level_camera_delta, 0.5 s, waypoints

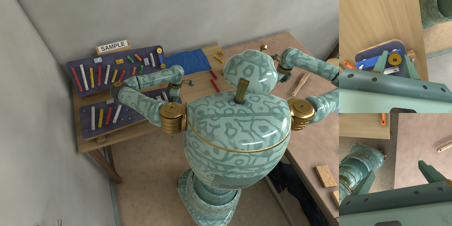R 526 945 773, -1 100 1, 83 0 56, 110. L -9 1027 766, 0 100 0, -25 0 -97, 38. Base. Camera 1120, -4 84 54, 100 5 0

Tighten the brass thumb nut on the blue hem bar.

R500500500 L500500501499374500500 B500500500
